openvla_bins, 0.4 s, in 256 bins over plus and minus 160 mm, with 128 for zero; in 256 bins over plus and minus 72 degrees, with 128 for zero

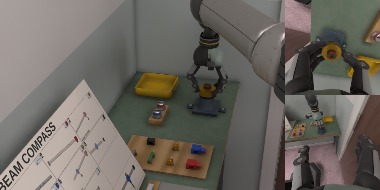R 598 -212 1369, -79 29 54, 37 -47 80, 126, tips 0 -75 145, 23 74 147, 0 74 147, -23 74 147. L 202 -22 1497, 1 88 48, -99 -4 10, 47, tips 0 31 145, 23 -26 146, 0 -34 147, -23 -26 146. Base. Camera 778, -2 -88 -48

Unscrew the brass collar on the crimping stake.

128 128 128 128 128 128 255 128 128 128 128 128 128 128 128 128 128 128 128 129 129 127 126 53 87 65 128 132 129 128 126 128 128 126 128 128 126 128 128 128 128
